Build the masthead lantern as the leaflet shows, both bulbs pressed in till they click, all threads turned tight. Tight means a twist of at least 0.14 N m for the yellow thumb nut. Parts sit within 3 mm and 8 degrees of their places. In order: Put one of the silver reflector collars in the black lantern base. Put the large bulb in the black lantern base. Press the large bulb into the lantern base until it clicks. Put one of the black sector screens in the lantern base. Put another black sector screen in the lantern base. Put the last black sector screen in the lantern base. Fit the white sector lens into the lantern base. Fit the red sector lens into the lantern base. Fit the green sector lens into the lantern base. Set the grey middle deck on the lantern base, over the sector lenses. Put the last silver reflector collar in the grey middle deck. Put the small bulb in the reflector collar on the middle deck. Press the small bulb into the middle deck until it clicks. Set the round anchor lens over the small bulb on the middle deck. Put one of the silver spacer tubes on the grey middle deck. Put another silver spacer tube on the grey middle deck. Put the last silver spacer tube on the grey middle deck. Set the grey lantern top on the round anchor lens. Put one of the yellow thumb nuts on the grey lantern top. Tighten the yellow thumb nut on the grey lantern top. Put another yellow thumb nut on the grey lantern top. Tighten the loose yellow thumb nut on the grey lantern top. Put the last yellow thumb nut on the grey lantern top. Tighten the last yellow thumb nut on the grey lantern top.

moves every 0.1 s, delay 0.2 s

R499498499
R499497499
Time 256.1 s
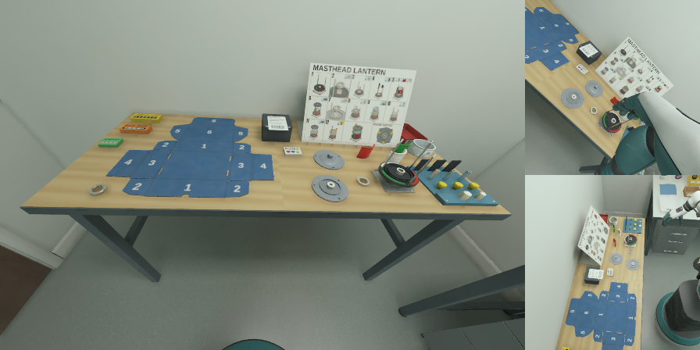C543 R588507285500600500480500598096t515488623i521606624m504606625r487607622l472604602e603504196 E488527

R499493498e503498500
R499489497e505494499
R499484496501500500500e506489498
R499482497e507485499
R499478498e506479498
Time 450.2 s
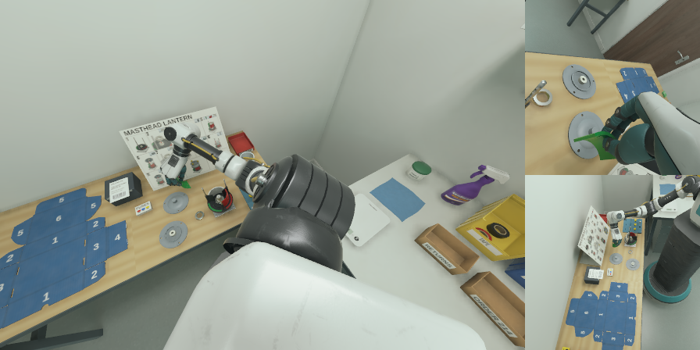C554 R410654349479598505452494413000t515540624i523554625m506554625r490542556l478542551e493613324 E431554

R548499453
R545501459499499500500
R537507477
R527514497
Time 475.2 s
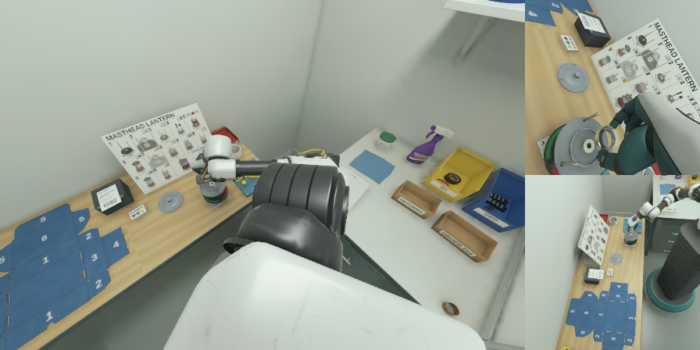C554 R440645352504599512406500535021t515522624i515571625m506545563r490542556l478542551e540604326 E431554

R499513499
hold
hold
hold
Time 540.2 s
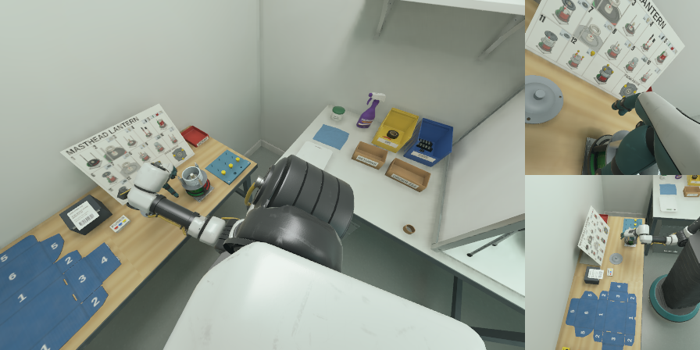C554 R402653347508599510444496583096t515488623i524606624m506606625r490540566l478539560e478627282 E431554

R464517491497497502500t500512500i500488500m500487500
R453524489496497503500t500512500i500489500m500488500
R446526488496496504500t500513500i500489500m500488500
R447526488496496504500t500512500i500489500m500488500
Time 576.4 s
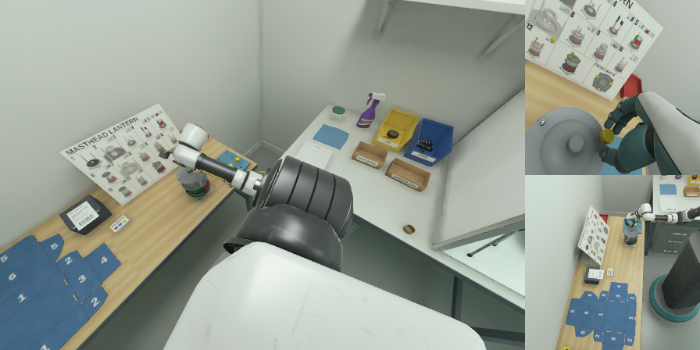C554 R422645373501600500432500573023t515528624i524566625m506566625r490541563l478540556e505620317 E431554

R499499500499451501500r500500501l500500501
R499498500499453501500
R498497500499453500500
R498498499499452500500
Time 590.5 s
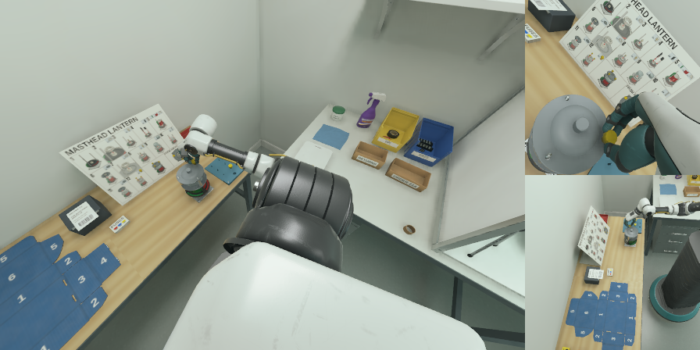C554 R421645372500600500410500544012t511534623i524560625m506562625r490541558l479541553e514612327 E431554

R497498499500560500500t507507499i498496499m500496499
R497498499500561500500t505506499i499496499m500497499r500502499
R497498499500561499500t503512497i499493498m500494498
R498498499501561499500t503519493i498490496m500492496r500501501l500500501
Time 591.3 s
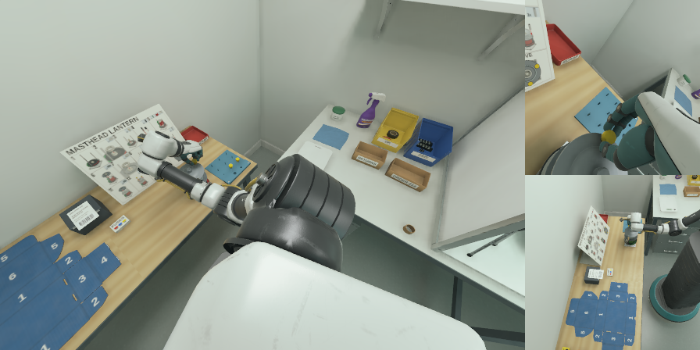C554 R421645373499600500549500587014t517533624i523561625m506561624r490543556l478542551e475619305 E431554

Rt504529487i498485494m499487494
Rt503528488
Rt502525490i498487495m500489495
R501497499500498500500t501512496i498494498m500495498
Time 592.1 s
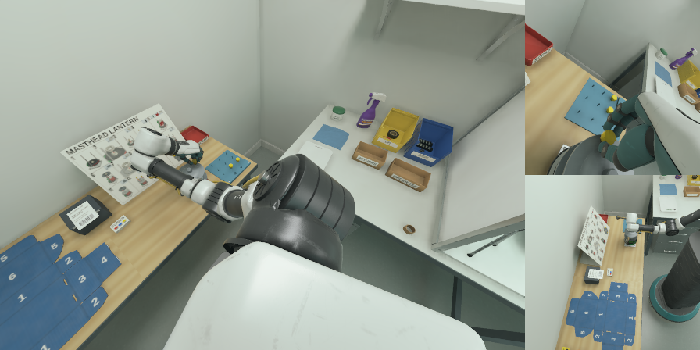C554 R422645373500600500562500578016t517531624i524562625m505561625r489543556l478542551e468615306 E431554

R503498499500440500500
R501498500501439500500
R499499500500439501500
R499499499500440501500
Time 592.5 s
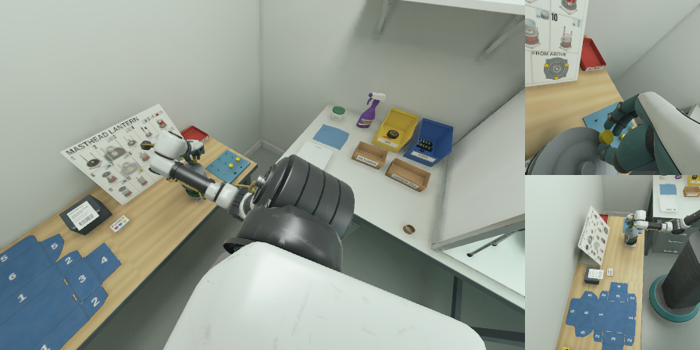C554 R422645373501600500494500600021t518529624i524565625m505564625r489543556l478542551e485622306 E431554

R498498499499441501500
R498498499499443501500
R498498499499446501500t499500500r500499502l500500501
R499498499499449501500t498500500m501501500r500500504l501498505
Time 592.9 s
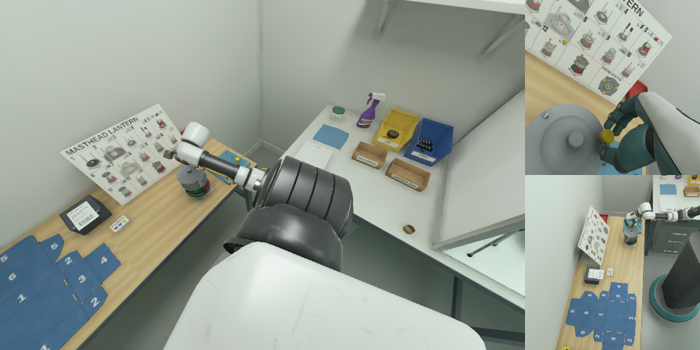C554 R422645373501600500423501564021t518529624i524565625m505564625r489543556l478542551e507619319 E431554

R499498499499451500500t498499500i500501500r500499504
R499498499499451500500m501502501r501497504l500499502
R498498499499451500500r500498504l501499503
R498497499499450501500r500499505l501499503
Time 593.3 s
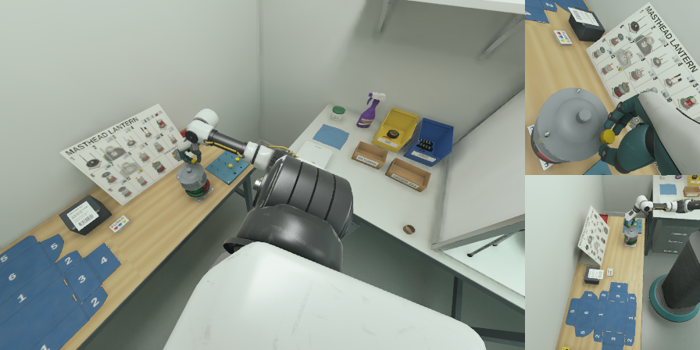C554 R421646373501600501400501499022t516528624i524565625m506565625r490542560l478540556e512607332 E431554

R498498498500449501500
R500498497500448501500l500500502
R501498496500450500500
R502497496500465500500
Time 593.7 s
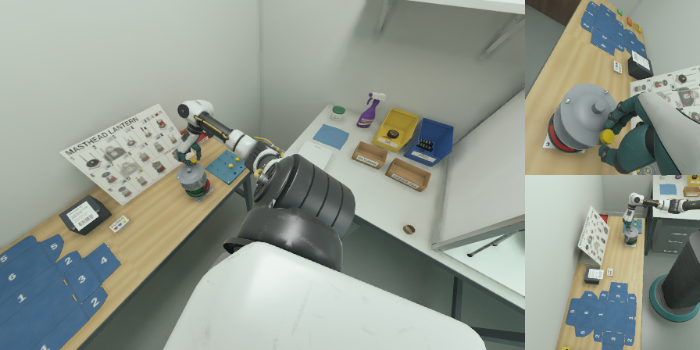C554 R421646373500600500423500436023t516528624i524566625m506566625r490540565l479539559e497602335 E431554

R502497497500484499500
hold
hold
R501498498
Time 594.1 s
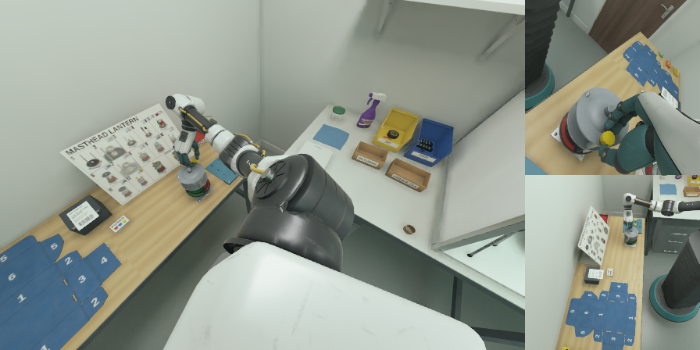C554 R422645373500600500455500411023t515527624i524566625m506566625r490540566l478539560e480597335 E431554

R500498498500501500500t500505500i500496500m500495500
R500498498500504500500
R501499499501514500500t499500500i500496500
R502499498501530500500t500512497i499496499m500495498r500500499l501500499
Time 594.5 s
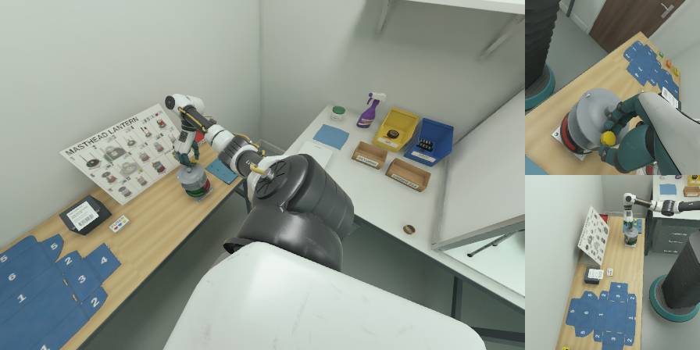C554 R421645372500600500454500411020t516529625i524564625m506563626r490540566l478539560e479596335 E431554

R503499497500542500500t503530488i498488495m499488493r500500497l501500498
R503498496500548501500t506542477i497481491m499481489l501500497
R501498496500550501500t507538480i497483492m499482490r500500497
R500497495500550501500t508537481i497482493m497479490r500500497l501500497
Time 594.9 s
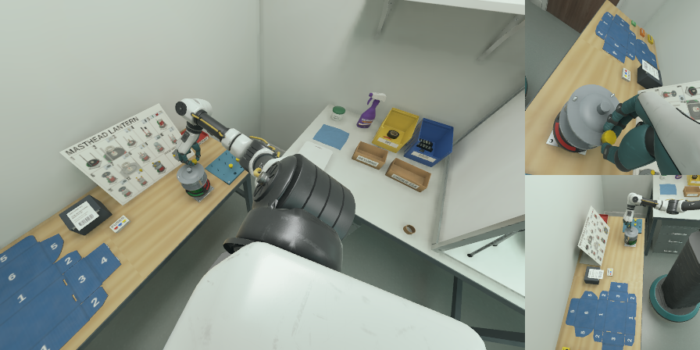C554 R422646373501600501421501439013t513533624i523561624m507561625r490540564l479539558e493602335 E431554

R500497495500550501500t510535483i497484494m494480491r500500497
R499497496500550501500t510531486i498486495m498481492r500500497l500500498
R498497497500550501500t509527489i499487496m503487494r500501497l500500498
R497497497500552500500t508521492i499490496m505492496l500501498
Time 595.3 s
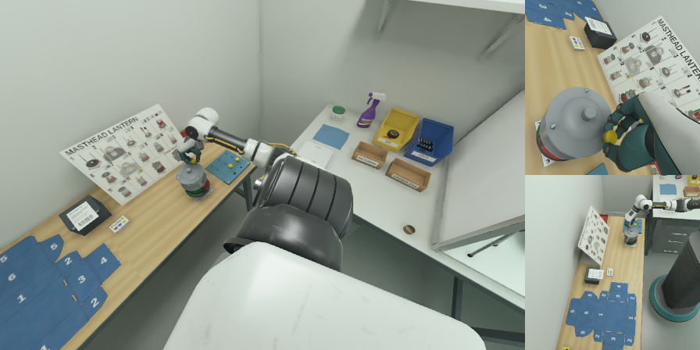C554 R422646372501600500400501502010t512534623i523561625m501558624r490540561l479539555e512606333 E431554

R497497497500554500500t506516494i498492497m503494497r500501498l500501498
R497497497501557500500t505511497i498494498m502496498r500501498
R496497497501559500500t505508498i498495499m501497499l500501499
R496498498501561500500t504509497i498493498m501496498r500501499l500501499
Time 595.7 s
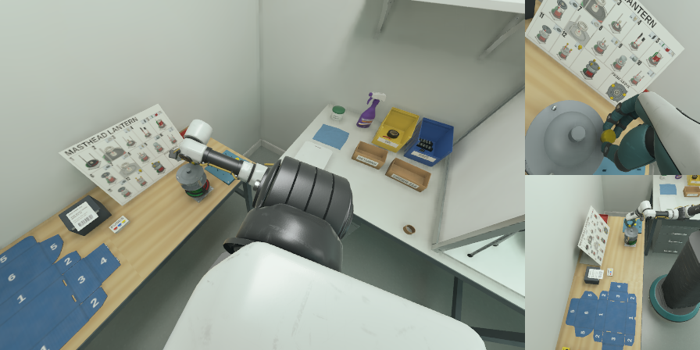C554 R421645372500600499426501567012t514534623i524562625m505560625r490541558l479540552e509616321 E431554

R496498499500561500500t505512496i498492497m500494497r499501499l500501499
R497498500500561499500t505515495i498491497m500493497r499501499
R498497500500562499500t506522492i498488496m500490496r500501499
R499497499501561499500t507528488i497485494m500488494r500501500
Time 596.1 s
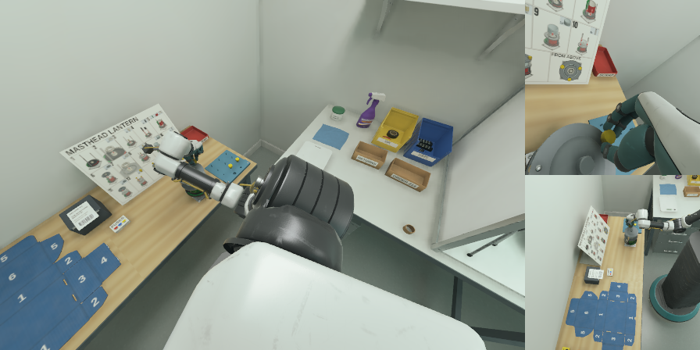C554 R421646373499600499499501600013t514533624i524561625m505560624r490542556l478541551e489623307 E431554

R500497499501547499500t507529488m500488494
R500497499501524499500t507527489
Rm500489495
Rt507524491i497488496m500490496
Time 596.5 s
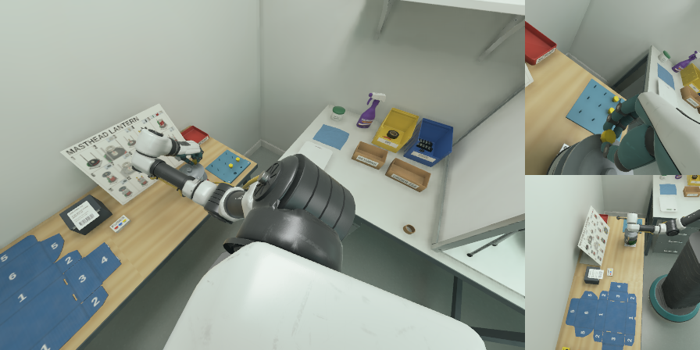C554 R422646373500600500565500576012t514533624i524561625m505559624r490543556l478541551e469616306 E431554

Rt507521492i498489496m500492496
Rt505514496i498493498m500495498
R500497499500497500500t501504499i500498499m500498499
R501497499500490500500t500499500i500501500m500501500
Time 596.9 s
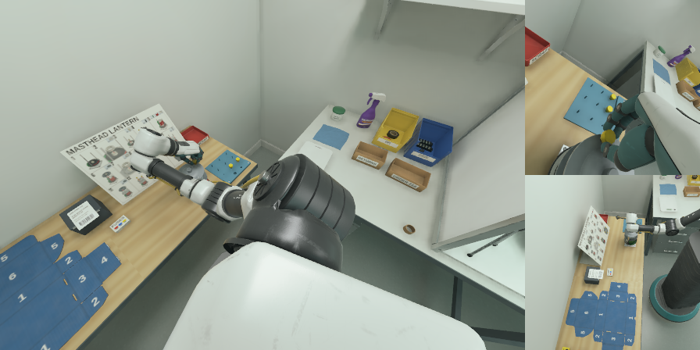C554 R422646373500600500566500575012t515533624i524561625m505559625r490543556l478541551e468615306 E431554

R502498499500471500500t500497500i500503500m500503500
R503498500500452500500t500497500i500503500m500504500
R503498499500442500500
R502498499500439500500i500499500m500501500
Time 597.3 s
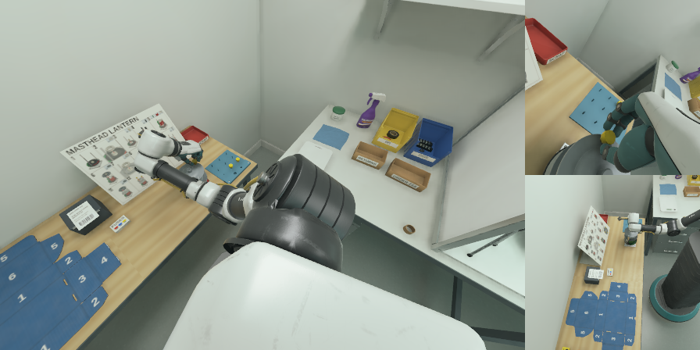C554 R422646373500600500545500589018t515530624i524564625m505562625r490543556l478541551e472617305 E431554

R500498500500438500500
R500498500500439500500t500499500i500499500m500501500r500499502l500499501
R499498499500440500500i500501500m501501500l500499503
R499498499500442500500m501501500r500497503
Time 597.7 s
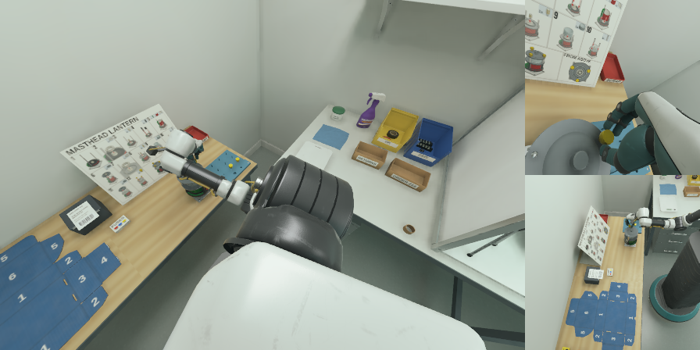C554 R422645374501600500464500593020t514529624i524564625m505564625r490543556l478541551e493623310 E431554

R498498499499445501500r500498503l500500503
R499498499499448501500m500501500r500499503
R499499499499449501500
R499498499499451501500i499501500r500500502l501500502
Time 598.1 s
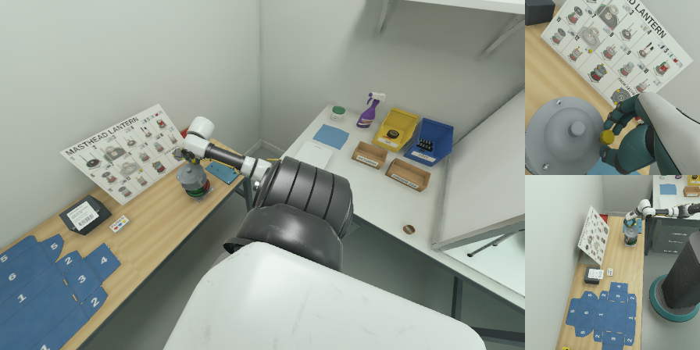C554 R421645373501600500409501541022t514528624i524565625m506565625r490540560l478540554e511614325 E431554

R498498499499451500500r500500502
R498498499499451500500m501500500r500500502
R498498499499449500500r500500502l500500502
R500498498500448500500r500500502
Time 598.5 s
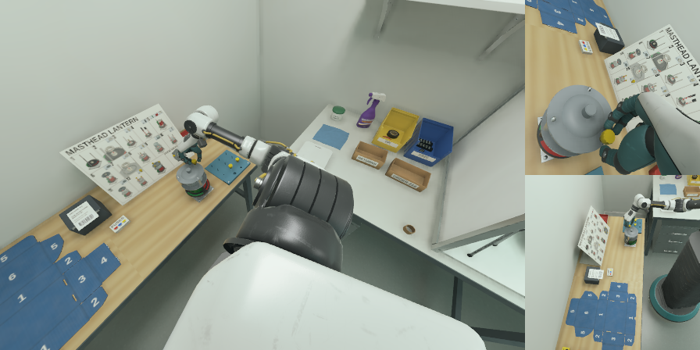C554 R421646373501600501403501475023t514528624i523566625m506565625r490540563l478540557e509605334 E431554

R501498497500448500500r500500502
R501498496500456500500r500500502l500499501
R501497496500474500500
hold
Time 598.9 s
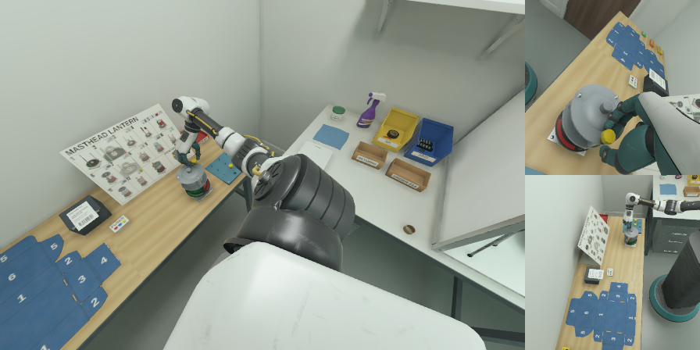C554 R421646373500600500442500418023t514528624i523566625m507565625r490540565l478540558e487600335 E431554

Rl501499501
Rt501500500
hold
hold
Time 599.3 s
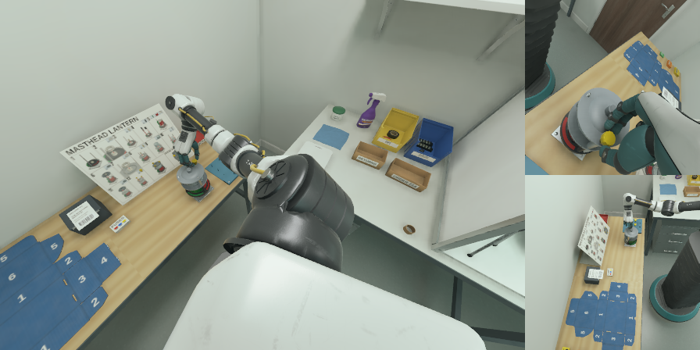C554 R421645373500600500455500411023t514528624i523566625m507565625r490540566l479539560e479597335 E431554

hold
R500498498
hold
hold
hold
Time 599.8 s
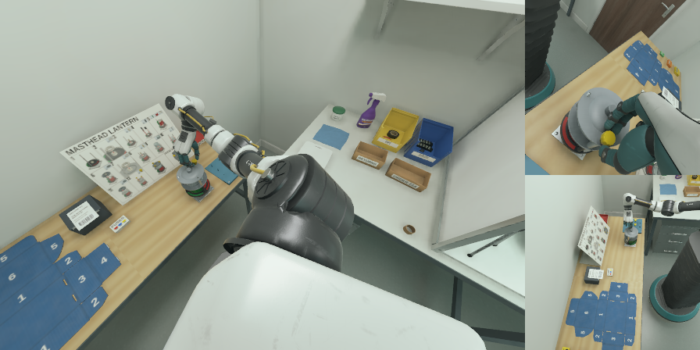C554 R421646373500600500454500411023t515527624i523566625m507565625r490540566l479539560e479597334 E431554

R501498499500503500500t500504500i500496500m500496500
R501499499500508500500
R502499499500523500500t500504500i500496500m500496500
R503499497500538500500t500499500i500496500m500496500
R503498496500547500500t502520493i499491497m499492496r500501498l500501499
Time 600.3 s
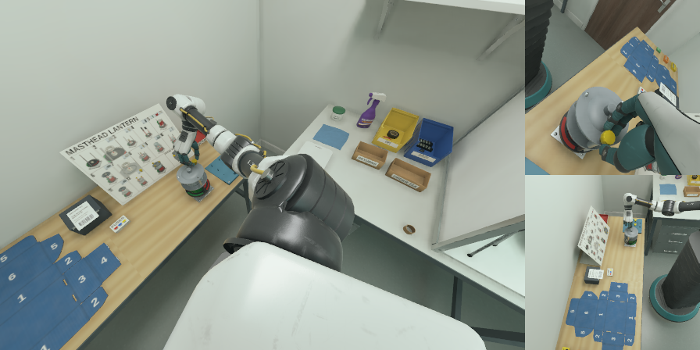C554 R421646373500600500448501415018t515530624i523563625m507562625r490540566l479539560e481597335 E431554

R502498497500549501500t505539481i497482492m498482490r500500497l500500497
R500498497500549501500t509550468i496476488m498474484r500500497l501500497
R499497497500549501500r500500497l501500497
R498497498500549501500t509543475i497480491m500476487r500500497l501501497
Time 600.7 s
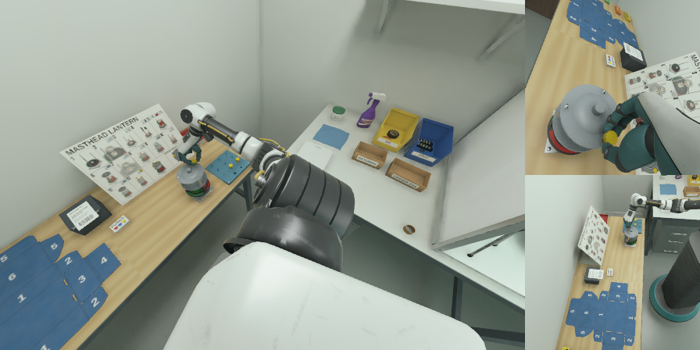C554 R422646372501600500408501462012t513533623i523559624m504561625r490540564l479539558e502604335 E431554

R498497498500548501500t509539479i497482492m500477488r500500497
R497497498501549500500t511541477m499476487r500500497l500500498
R498497499501549500500t513539479i495489495m499479489r500500497l500500498
R498497500501550500500t513533484i496492496m501482491l500500498
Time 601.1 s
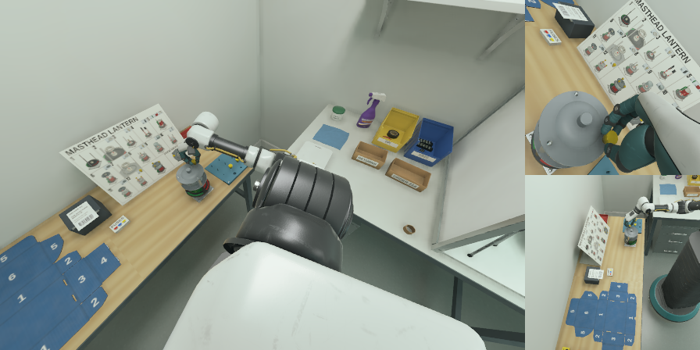C554 R421646372500600499404500526009t509534623i525555623m505562625r490540560l479540554e514609330 E431554

R498497501500549500500t513529487i497493497m502483492r500501498l500501498
R499498501500550499500t512527489i497493497m501483492
R499498501500549499500t514526490
R500498501500550499500t515525490i498493497r499501499l500501499
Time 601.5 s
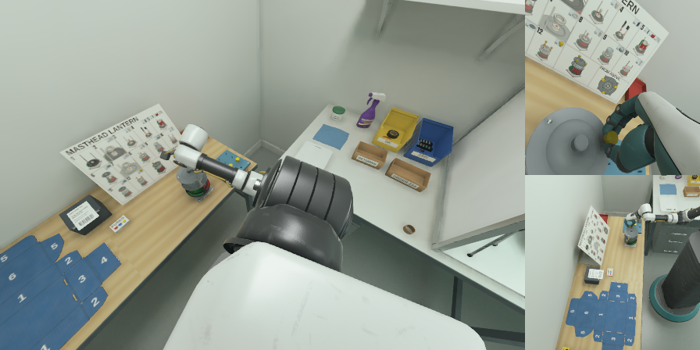C554 R421646372499600499441500580011t508534623i524557624m507563625r490540558l479540552e505620317 E431554

R500498500500548499500t516525490m498483492
R501497500501537499500t517528488i498492497m498482491r500501499
R501497499501525499500t518532485i498490496m498479489r500502499
R501498499500489501500m499480490
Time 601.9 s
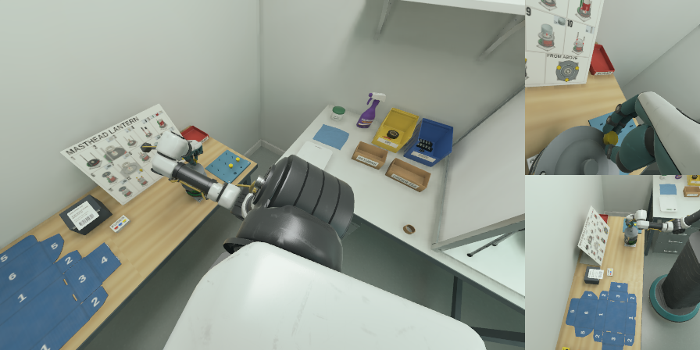C554 R421646373499600500502500600012t509533623i523557624m506563625r490541557l478542551e487623307 E431554

Rt517532485i497488495m502482491
Rm504486493
Rt513532485i497485494
hold
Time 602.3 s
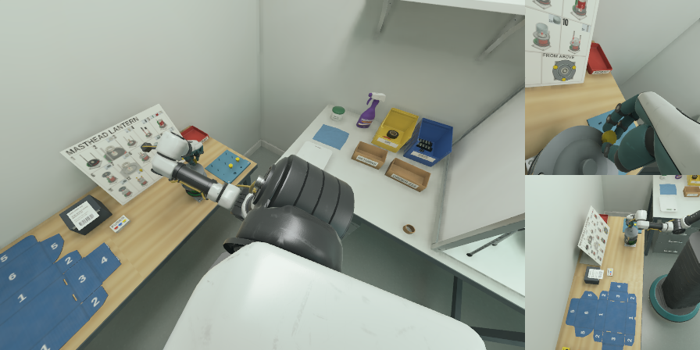C554 R421646373499600500497500600011t514533624i524560625m505559624r490543556l478542551e486623306 E431554

Rt506517494i498492497m500493496
Rt500499500i499500500m501500500
Rt500498500i499503500m501502500
R497498499500499500500t501496500i499504500m501504500
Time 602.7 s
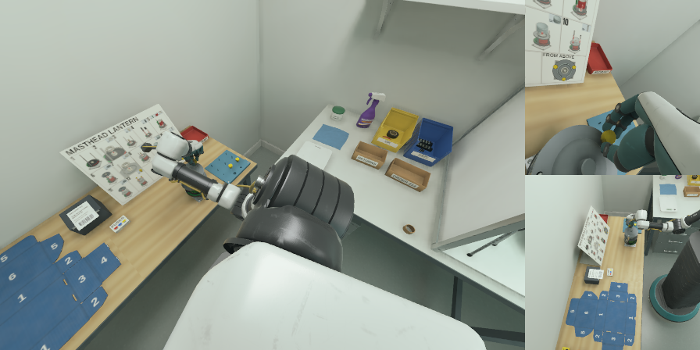C554 R421646373499600500497500600012t514533624i525560625m505559624r490543556l478542551e486623306 E431554

Rt502493500i500508500m500508500r500499502l500499501
Rt502493500m500508500r500497503l501497503
R500499498t500496501i500504501m501506501r500498506l500498505
Rm501502501r500499504
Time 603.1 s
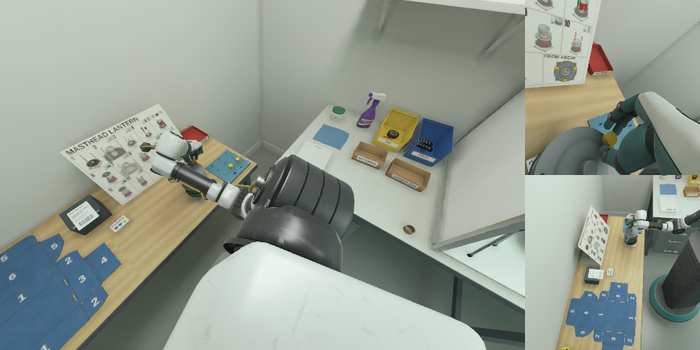C554 R421646373499600500496500600025t515526624i524567625m505566624r490542557l478541551e486623306 E431554

Rt500501500l500500502
Rm500499500r500500502l501500502
R502494499500499500500
R504486500500496500500r500500502
R508483504500490500500r500500502l500500502
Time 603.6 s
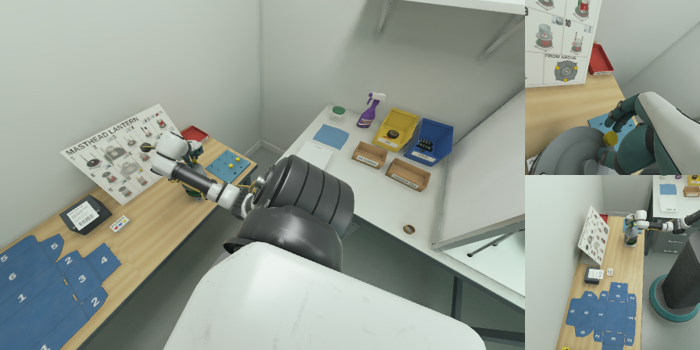C554 R421646373499600500496500600030t515524624i524569626m506570625r490540562l478539556e486623306 E431554

R514487509500481500500r500500502
R521496513500473500500r500500502l500500502
R525503516500466500500
R528508518500462500500
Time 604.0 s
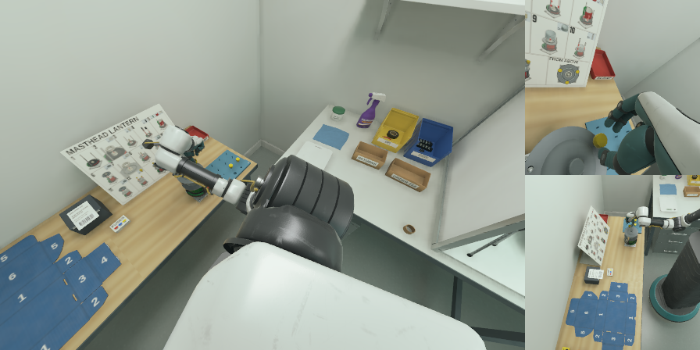C554 R424641375499600500483500598030t515524624i524569626m506569625r490540565l478539559e493622312 E431554

R528510518500461500500
R528511517500460500500
R527513517499460500500
R525514517499464501500
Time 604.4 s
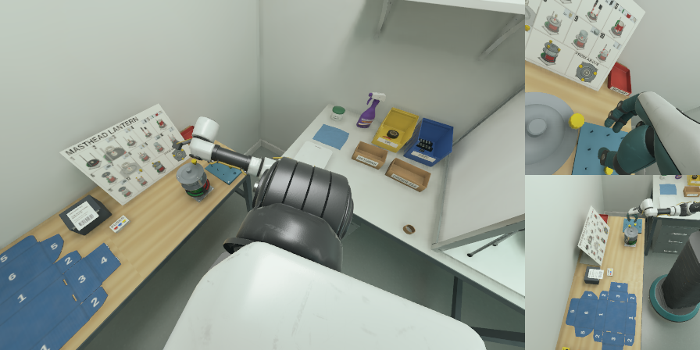C554 R434644382500600500438501579030t515524624i524569626m506569625r490540566l478539560e521610328 E431554

R522515516500469501500
R520515515500473501500
R518520514500474500500
R517527513500475500500
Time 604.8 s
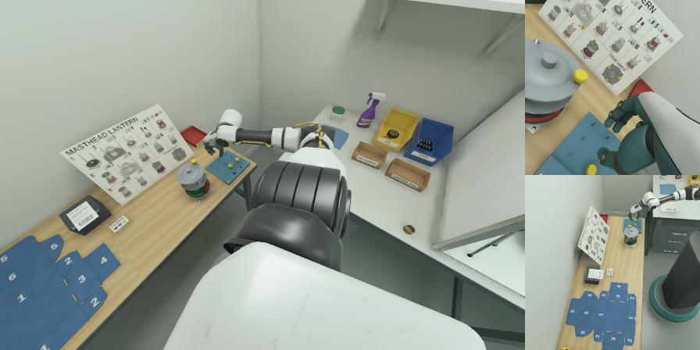C554 R444651388501600499408501539030t515524624i524569626m506569625r490540566l478539560e535588340 E431554

R516534510500477501500
R511534505500483501500
R505529501501490500500
R501517499
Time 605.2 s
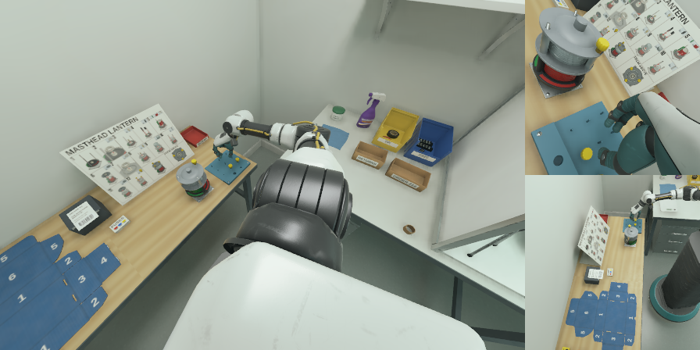C554 R451661394501600499400501506030t515524624i524569626m506569625r490540566l478539560e530591341 E431554

hold
R500498499500500500500
R501498498
hold
